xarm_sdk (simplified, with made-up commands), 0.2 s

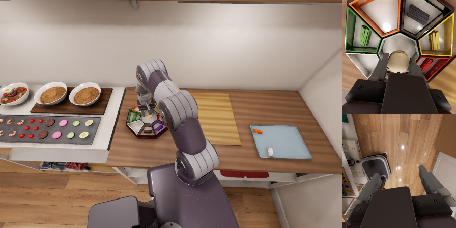R 380 -445 253, 0 0 -100, 0 -100 0, 94. L -79 613 75, 0 1 -100, 100 2 0, 50. Base. Head 78 56. Camera -44 70 843, 12 55 -83, 98 -21 0
right.set_servo_cartesian([380.2, -444.8, 252.8, -180.0, 0.1, 0.0])
right.set_gripper_position(850)
left.set_servo_cartesian([-78.6, 612.5, 75.2, -179.9, -0.5, 91.2])
left.set_gripper_position(450)
base.move(0.0, 0.0, 0.0)
head.move(78.0, 56.0)

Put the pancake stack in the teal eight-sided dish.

right.set_servo_cartesian([380.0, -444.6, 252.9, -180.0, 0.0, 0.0])
left.set_servo_cartesian([-78.9, 614.6, 51.4, -179.9, -0.5, 91.2])
left.set_gripper_position(442)
head.move(77.9, 56.0)
